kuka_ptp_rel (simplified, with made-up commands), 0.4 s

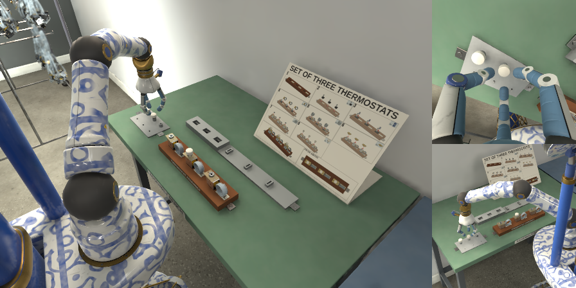R joints -72 48 -18 69 15 65 133, 331 511 916, 0 0 -100, 18 -98 -1, 36, tips 0 -26 146, 22 13 147, -22 13 147. Torso joints 512. Base. Camera 124 -490 1559, 34 68 -65, 89 -46 -2

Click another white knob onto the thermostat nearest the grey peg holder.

PTP_REL {A1 0.23, A2 1.38, A3 0.32, A4 0.81, A5 0.35, A6 -2.17, A7 -0.37}
GRIP(22.9)
SET_thumb({thumb_x 0.0, thumb_y 5.5, thumb_z -2.0})
SET_index({index_x -6.5, index_y -4.6, index_z -3.1})
SET_middle({middle_x 8.3, middle_y -5.3, middle_z -3.0})
